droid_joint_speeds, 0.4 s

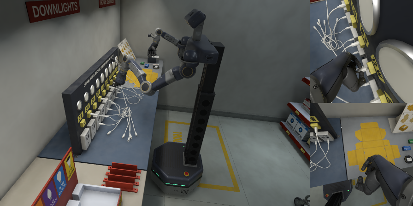R joints 92 85 -65 101 95 -102 54, 355 -387 300, -27 51 -82, 69 -48 -53, 10, tips 17 29 107, 18 65 108, 7 43 74, -10 40 66, -22 39 60. L joints -4 58 -42 67 17 -102 145, 613 4 172, 43 -47 -77, 1 -85 53, 0, tips 17 -36 106, 19 -57 108, 7 -45 63, -10 -43 56, -22 -42 51. Torso joints 643. Base. Camera 227 1400 850, 3 -86 -50, -99 -8 8

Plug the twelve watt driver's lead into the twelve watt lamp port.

[0.00, 0.00, 0.00, 0.00, 0.00, 0.00, 0.00, 0.89, 0.000, 0.000, 0.000, 0.000, 0.000, 0.000, 0.000, 0.000, 0.000, 0.000, 0.000, 0.000, 0.000, 0.000, 0.000, -0.01, 0.03, 0.01, -0.01, 0.01, -0.02, -0.01, 1.00, 0.001, -0.003, -0.003, 0.001, 0.002, -0.002, 0.000, 0.000, 0.000, 0.000, 0.000, 0.000, 0.000, 0.000, 0.000, 0.000, 0.000, 0.000, 0.000]
